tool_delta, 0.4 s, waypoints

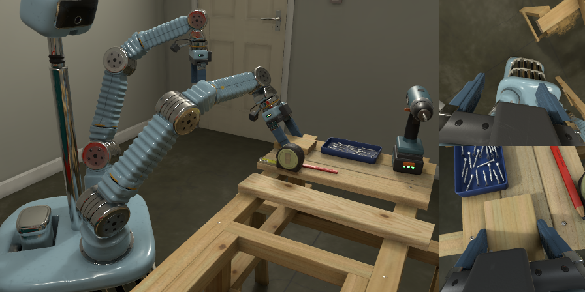R 241 481 1232, 53 79 -31, -50 -1 -87, 89. L -72 358 1486, 0 100 0, 26 0 -96, 94. Camera 1303, 1 38 93, 100 -2 0

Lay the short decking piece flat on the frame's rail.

R508500490500500500481 L500500500500500500500
